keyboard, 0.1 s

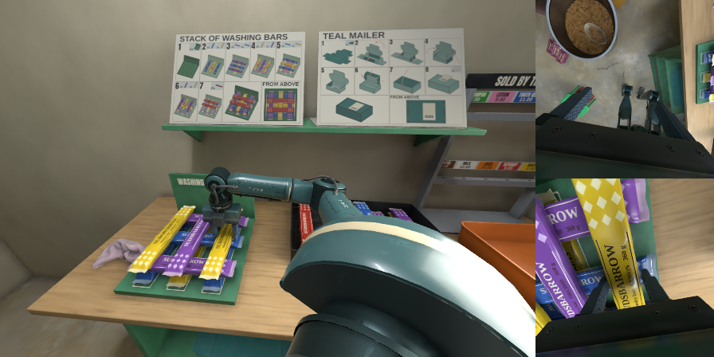R -140 432 450, -1 100 1, 100 1 -9, 56. L -454 147 -53, 0 100 0, 57 0 82, 110. Base. Head -55 26. Camera 507, 0 44 90, 100 0 0

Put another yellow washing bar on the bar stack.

R> z2
